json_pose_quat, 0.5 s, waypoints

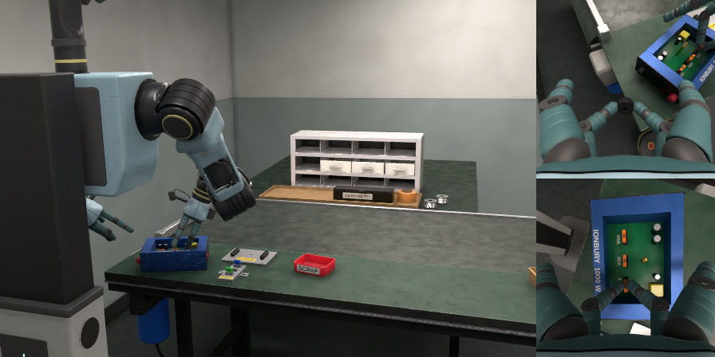R 462 -7 68, -20 38 -90, 94 34 -7, 112, tips 19 -92 115, 19 92 115, -19 8 131, -19 -8 130. L 420 194 100, 64 -30 -71, -43 -90 0, 112, tips 19 75 127, 19 -75 127, -19 -18 130, -19 18 130. Base. Camera -918 -730 591, 92 31 -22, 31 -95 -2
{"right": {"position": [0.462, -0.007, 0.068], "rotation": [0.199, -0.566, -0.794, -0.100], "gripper": 0.112, "thumb": [0.019, -0.092, 0.115], "index": [0.019, 0.092, 0.115], "middle": [-0.019, 0.008, 0.131], "ring": [-0.019, -0.008, 0.130]}, "left": {"position": [0.420, 0.194, 0.100], "rotation": [0.084, 0.901, -0.202, 0.374], "gripper": 0.112, "thumb": [0.019, 0.075, 0.127], "index": [0.019, -0.075, 0.127], "middle": [-0.019, -0.018, 0.130], "ring": [-0.019, 0.018, 0.130]}, "base": [0.000, 0.000, 0.000]}

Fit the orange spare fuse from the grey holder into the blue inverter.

{"right": {"position": [0.460, -0.007, 0.060], "middle": [-0.019, -0.003, 0.126], "ring": [-0.019, 0.003, 0.125]}, "left": {"rotation": [0.083, 0.901, -0.202, 0.375], "middle": [-0.019, -0.001, 0.123], "ring": [-0.019, 0.001, 0.123]}}
